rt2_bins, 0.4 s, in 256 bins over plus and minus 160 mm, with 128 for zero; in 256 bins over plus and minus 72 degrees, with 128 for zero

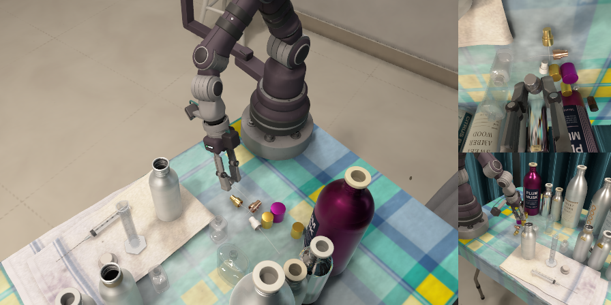R 226 94 114, 1 35 -94, -98 -19 -9, 17. Camera 528 435 737, -42 -48 -77, -76 65 1

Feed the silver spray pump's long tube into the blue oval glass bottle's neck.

0 137 138 148 114 119 153 230
